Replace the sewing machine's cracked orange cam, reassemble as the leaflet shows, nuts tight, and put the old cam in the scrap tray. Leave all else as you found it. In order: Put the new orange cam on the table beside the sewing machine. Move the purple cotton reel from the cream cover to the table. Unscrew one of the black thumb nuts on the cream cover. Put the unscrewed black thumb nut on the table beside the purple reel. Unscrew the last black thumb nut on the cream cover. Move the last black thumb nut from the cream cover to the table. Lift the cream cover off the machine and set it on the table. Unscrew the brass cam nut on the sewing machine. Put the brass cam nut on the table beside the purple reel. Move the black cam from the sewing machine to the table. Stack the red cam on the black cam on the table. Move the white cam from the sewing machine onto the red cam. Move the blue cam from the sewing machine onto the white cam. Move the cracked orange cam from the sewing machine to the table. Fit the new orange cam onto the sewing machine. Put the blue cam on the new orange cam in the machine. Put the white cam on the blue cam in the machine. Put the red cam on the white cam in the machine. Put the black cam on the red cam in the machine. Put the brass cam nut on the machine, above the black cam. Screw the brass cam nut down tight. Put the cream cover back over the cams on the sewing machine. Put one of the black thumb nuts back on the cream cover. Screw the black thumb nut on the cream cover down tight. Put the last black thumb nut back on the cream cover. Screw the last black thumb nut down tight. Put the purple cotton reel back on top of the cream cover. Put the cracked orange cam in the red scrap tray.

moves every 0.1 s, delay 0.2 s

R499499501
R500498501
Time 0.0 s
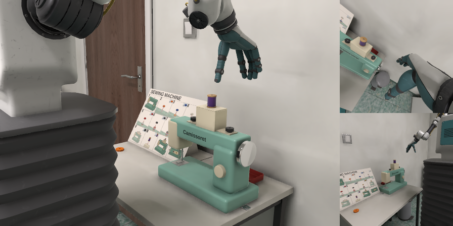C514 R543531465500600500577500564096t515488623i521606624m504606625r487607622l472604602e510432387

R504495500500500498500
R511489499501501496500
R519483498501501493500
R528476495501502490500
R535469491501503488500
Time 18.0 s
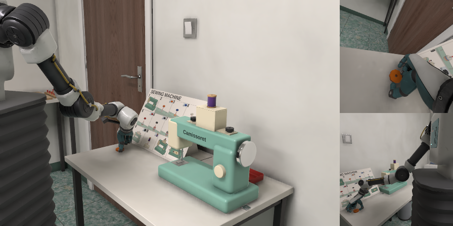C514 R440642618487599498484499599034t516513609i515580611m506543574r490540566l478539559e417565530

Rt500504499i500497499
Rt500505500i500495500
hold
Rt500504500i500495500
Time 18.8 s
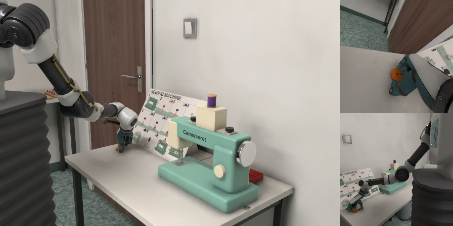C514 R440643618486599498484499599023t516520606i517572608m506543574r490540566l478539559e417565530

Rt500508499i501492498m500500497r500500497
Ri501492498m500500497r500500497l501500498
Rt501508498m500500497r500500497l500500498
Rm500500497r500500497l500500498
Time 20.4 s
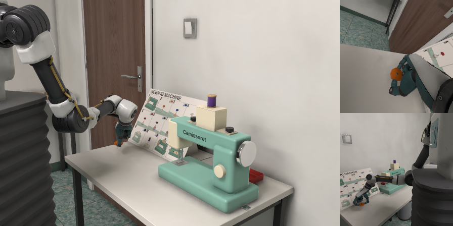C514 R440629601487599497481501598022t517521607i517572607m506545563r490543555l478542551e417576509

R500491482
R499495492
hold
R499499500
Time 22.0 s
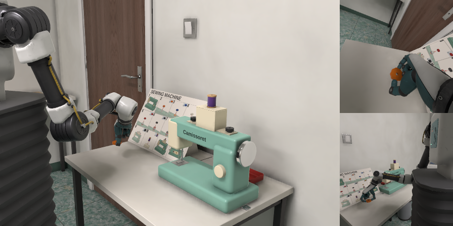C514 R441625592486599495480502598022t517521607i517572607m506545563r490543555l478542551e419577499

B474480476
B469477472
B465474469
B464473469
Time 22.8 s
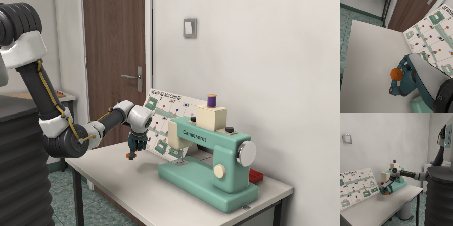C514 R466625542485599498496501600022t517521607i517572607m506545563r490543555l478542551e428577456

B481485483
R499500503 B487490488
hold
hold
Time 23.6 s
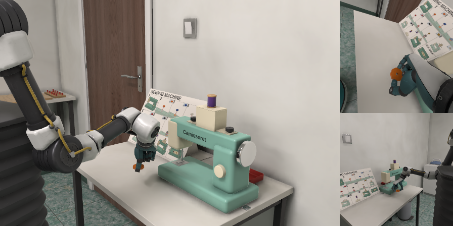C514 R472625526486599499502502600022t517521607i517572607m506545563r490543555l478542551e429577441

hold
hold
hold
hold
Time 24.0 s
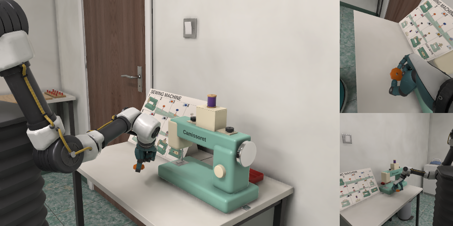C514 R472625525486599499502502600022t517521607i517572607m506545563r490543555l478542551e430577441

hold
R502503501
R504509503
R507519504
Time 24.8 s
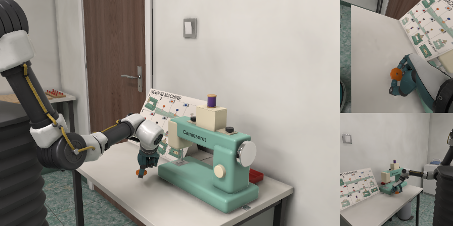C514 R475635527485599498502502600022t517521607i517572607m506545563r490543555l478542551e432576445

R498510500
R499504499
hold
hold
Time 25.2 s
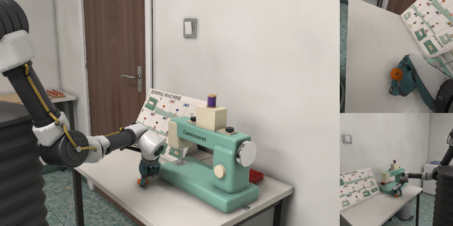C514 R475642527485599499502502600022t517521607i517572607m506545563r490543555l478542551e432576447

hold
Rt500504499i501496500
Rt499500500i500499500
Rt500498500i500502500
Rt499496500i499504499
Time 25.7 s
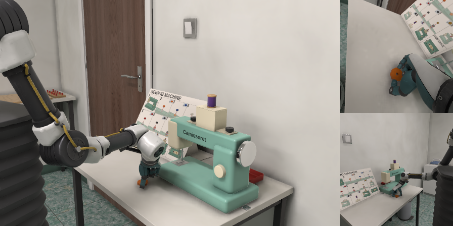C514 R475642527485599499502502600022t517521607i517572608m506545563r490543555l478542551e432576447

Rt499491505i498509505m500499503r500499502l500499501
Rt498491505i498509505m500500506r501496504l501497503
Rt499495504i499506504m500500506r500499505l500499504
R498500499499500500500t499498502m500500506r500499503l501498504
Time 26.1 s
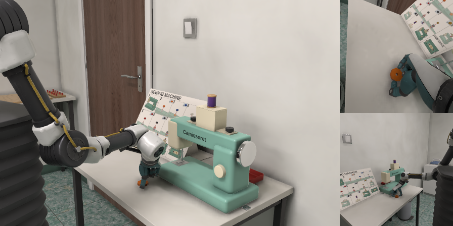C514 R475642527486599499502501600031t516515609i516578610m506544564r490543556l478541551e432576447

Rt498499501i500503501m500499505r500500506l501499506
Rt499498501m500499504
Rm500500503r500500505
Rt500498501i500503502r500500502
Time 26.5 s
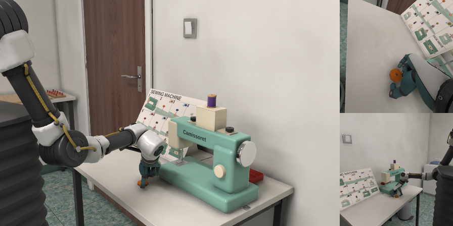C514 R475641527486599499502502600034t515513611i515581612m506543572r490540563l479539557e432576447

R499499500
R498493499t500497501
R498488500t500498500
R499484500t500500499i500500499
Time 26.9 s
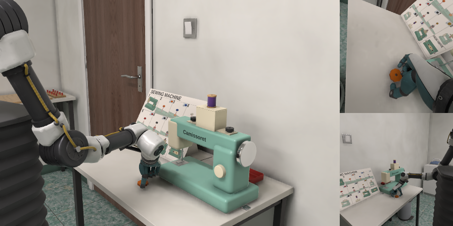C514 R475640527486599498502502600037t515511612i515583614m506544574r490540566l479539559e431576447

R499487500t500501499i500498498
R499493500i500498499
Rt500501500
hold
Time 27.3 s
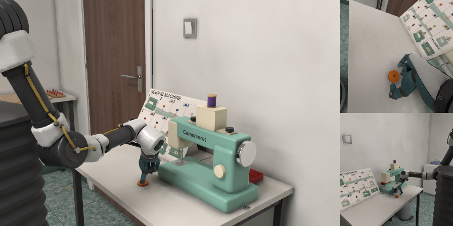C514 R475636527486599498502502600037t515511612i515582613m506544574r490540566l479539559e431576445

hold
Rt500500501i500501502m500500501
Rt501495506i501506507m499501511
Rt503488511i504515511m499512533
Rt499481510i505520509m499541547
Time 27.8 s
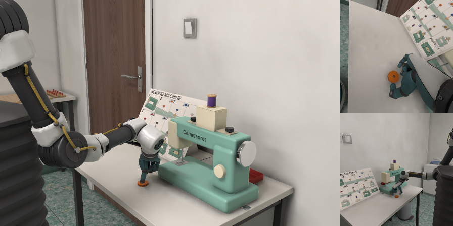C514 R475636527485599498502502600038t515511613i515584616m506543577r490540566l479539559e431576446

Rt499482505i506515504m501555537
Rt501489501i503507500m501549517
Rt500494500i504502500m501528503
hold
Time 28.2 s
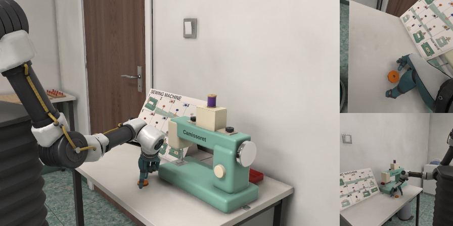C514 R475636527485599498502502600094t515490623i521604625m506595625r490540566l479539559e431576446

Rm500504500
hold
R500495499t500511501i500485501m500489500
R503490497t500516501
R507481494500501499500t500515501i500487500m500489500
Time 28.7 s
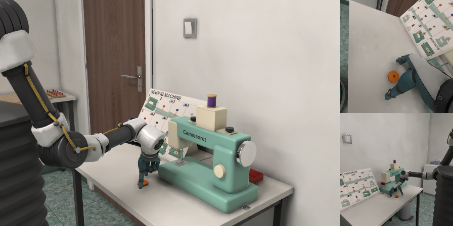C514 R475636527485599498502502600096t515488623i524605624m506606625r490540566l479539559e432576445

R511469491500502499500t500512500i500490500m500488500
R514459488500503498500t500514500i500488500m500488500
R516453487500503498500i500489500m500488500
R516450488500504498500t500505500i500496500m500494500
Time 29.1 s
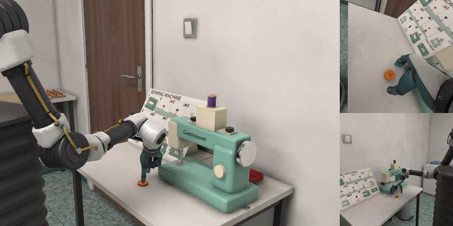C514 R479626525487599499504502600066t515506624i524586626m506589626r490540566l479539559e435576440

R518448489500504498500t500503500i500497500m500495500
R519449489500504498500t500501500m500499500
R520449491500504498500t500506499i500495499m500497499r500500499l500501499
R521450493500504498500t500501500i500498500r500499500l500500501
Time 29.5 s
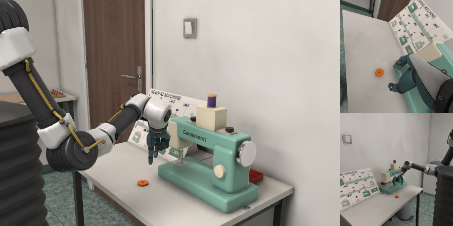C514 R487606520490600500509501600049t515515624i524578626m506580626r490540566l479539559e444572433

R522450494500504498500t500507499i500497499m500495499r500500499l500500499
R524451494500504498500t500498500i500502500m500499500r500500501l500500501
R526451495500504498500
R529452497500504497500
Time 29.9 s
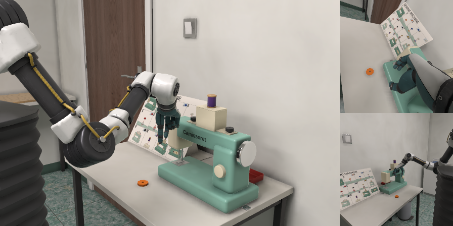C514 R496586516493600500515501599041t515520624i524575625m506576625r490540565l479539559e457564431

R530455499499504497500
R532457500499504498500
R535458501500504498500
R537461503500503498500
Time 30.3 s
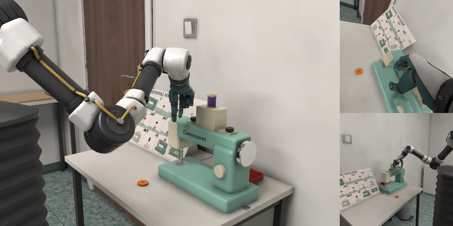C514 R509567515497600500521501598045t515517624i524577625m506577625r490540566l479539560e468554435

R540463505500503498500
R538470506500503498500
R535477507
R526485506
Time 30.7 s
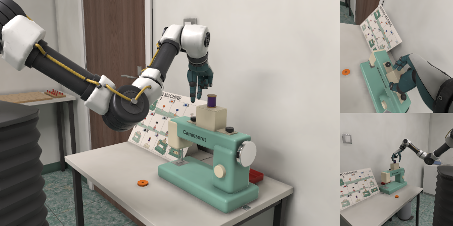C514 R528551517499600500526500596045t515517624i524577625m506577625r490540566l479539560e474543447

R515492503500501499500
R506497501
hold
R499499500500500499500
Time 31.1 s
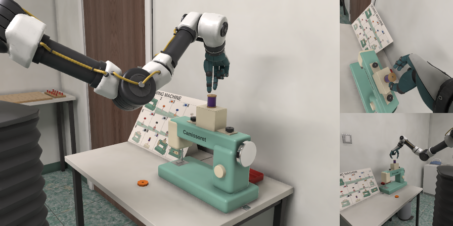C514 R536547519499600500528500596045t515517624i524577625m506577625r490540566l479539560e476537454

hold
hold
hold
hold
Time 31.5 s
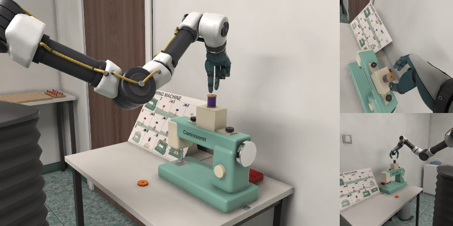C514 R536548519500600500528500596045t515517624i524577625m506577625r490540566l479539560e476537454

hold
R498497499
R497497499
hold
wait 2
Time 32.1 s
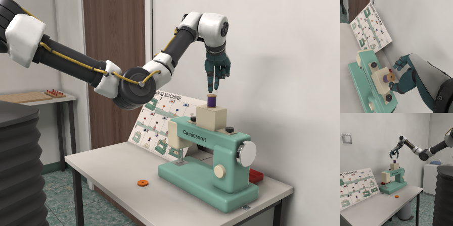C514 R536547519500600500528500596045t515517624i524577625m506577625r490540566l479539560e476538454

R499503498
R499509498
R498517498
R498521499
R498522499
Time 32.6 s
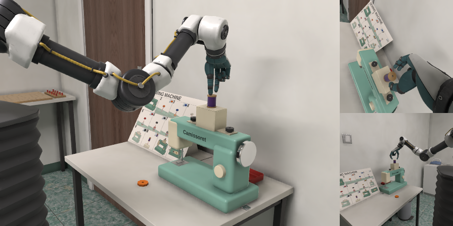C514 R536552519500600500528500596045t515517624i524577625m506577625r490540566l479539560e475539452

R499520500
R499514500
R498508500
R498504499
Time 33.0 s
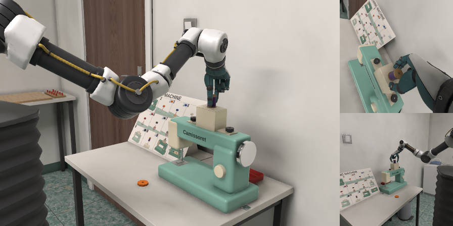C514 R536560519500600500528500596045t515517624i524577625m506577625r490540566l479539560e473543450

R498503499
Rm500500501
Rt500499501i500500501
Rt500499501
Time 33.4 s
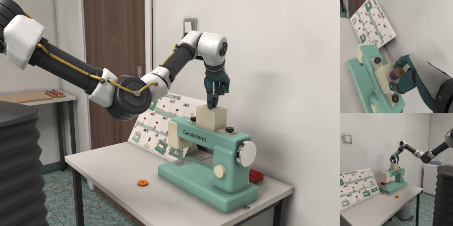C514 R536561519500600500528500596045t515517624i524577625m506577625r490540566l479539560e473543450

hold
Rm501501500
Rt500505500i500494500m500495500
R499501500
R499499500m500495500
R499497500t500505500i500493500m500495500
R499496500t500505500i500493500m500495500
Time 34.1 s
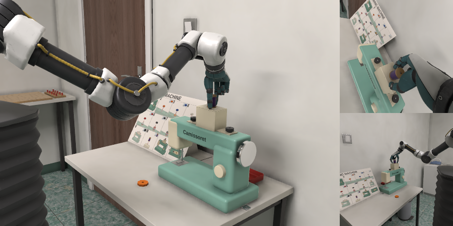C514 R536561519500600500528500596039t515519625i524573626m506573625r490540566l479539560e473543450

Rt500505500i500493500m500495500
R498496499t500505500i500493500m500495500
Rt500505500i500493500m500495500
Rt500500499i500498499m500495500
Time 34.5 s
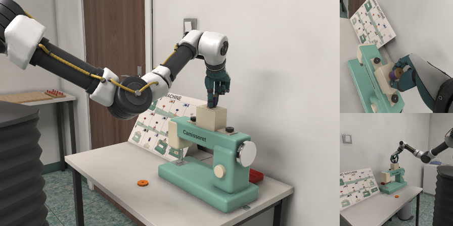C514 R536561519500600500528500596027t515525625i524566626m506567625r490540566l479539560e473543450

Rm500497500
Rt501508498i499493498m500498499r500500499l500500499
Rt501514498i499490498m500496498r500500497l500500497
Rt502518496i498489497m500494497l501500497
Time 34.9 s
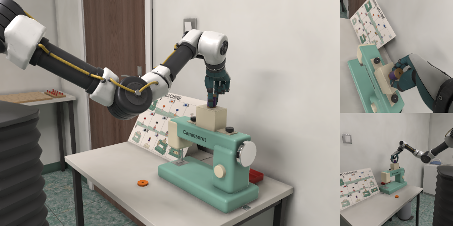C514 R536560519500600500528500596024t515525624i524564626m506564626r490540566l479539560e474543450

Rt502516496i498489497r500500497
Rr500500497l501501498
Rt502513497i498490497l501500498
Rt502510498m500496498r500500497l500500498
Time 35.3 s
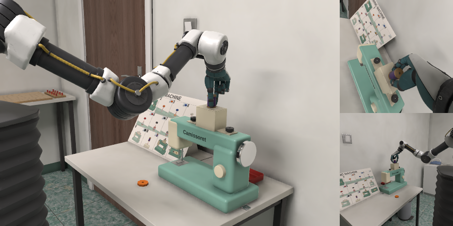C514 R536560519500600500528500596021t514527624i525564626m506563625r490540562l479539556e474543450

R498497500r500500497l500500498
R498492499i498491497l500500498
R498485499t502511497r500501497l500501498
R498477499
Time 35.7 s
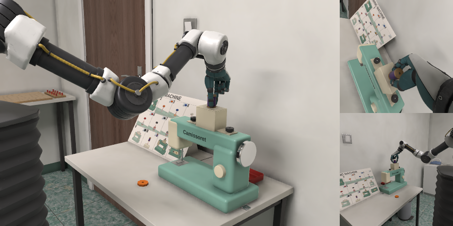C514 R536559519500600500528500596022t514527625i524564626m507564625r490540559l479540553e474543450

R498473499
R496474498t502512497m499495498r499501499l500501499
R493478495500501500500
R484486488500503500500i499490497l500501499
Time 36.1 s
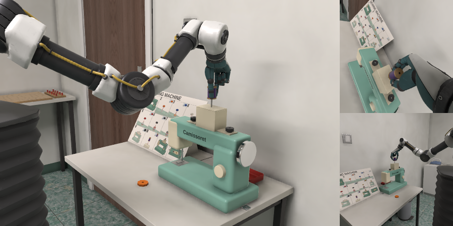C514 R536551519500600500528500596022t514527624i524564626m506564625r490541557l479541552e475539452

R474497480500505500500t502511498i499491498m500496499r500501499
R468512475500507500500t503512498
R466525474500509500500t503513497i498490497m500495498r500501499
R470538477500510501500t503515496i498489497
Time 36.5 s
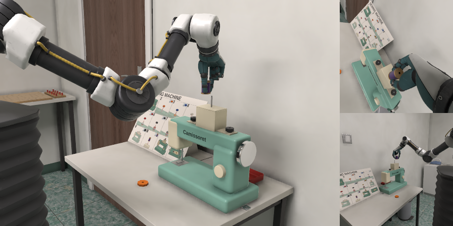C514 R527549511501600500534500594022t515527625i525563626m506563625r490542556l478542551e475544438

R476545482500512501500t502516496m500495498
R483550487500513501500r500501500
R488552489500514501500
R492553490500515500500t502513496i498490497m500496498
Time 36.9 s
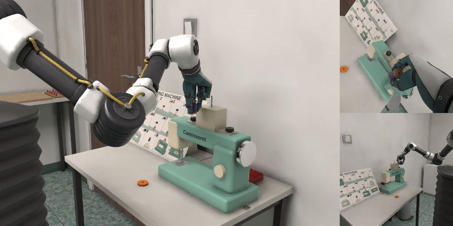C514 R517568503500600500550500587021t515527625i525563626m506563625r490543556l478542551e469551418

R493554490500516500500t502511497i498491497
R493553490500516500500t502512497
R494552489500515500500m500497499
R493552487500515500500
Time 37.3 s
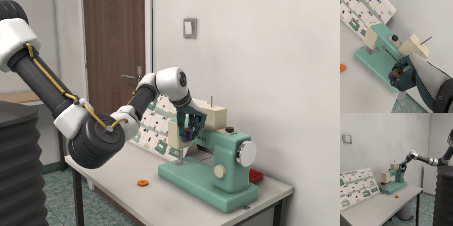C514 R514593498499600501570500572021t515526624i524563626m506563625r490543556l478542551e457562415

R492551485500514500500
R489551482500513500500
R488548481500512499500
R489545482499510499500
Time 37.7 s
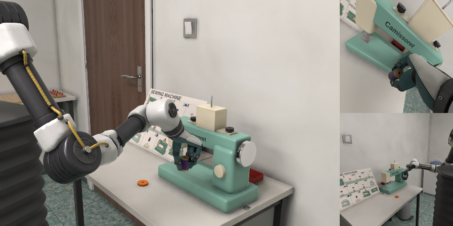C514 R512613493499600501581500558021t515526624i524563626m506563625r490543556l478542551e444570413

R490541486500508500500
R494535492
R497529498
R499519501499500499500
